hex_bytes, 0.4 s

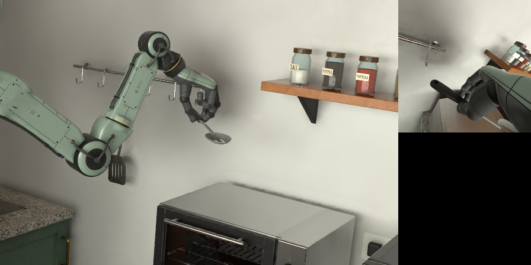R 29 332 1881, 12 97 19, 95 -17 28, 14, tips 19 37 149, 30 70 150, 8 69 149, -14 52 68. Camera 551, 2 20 98, 100 -8 0

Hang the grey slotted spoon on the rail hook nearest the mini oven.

A297F16B370D82AB09FFF800800800800800800800800800800800800
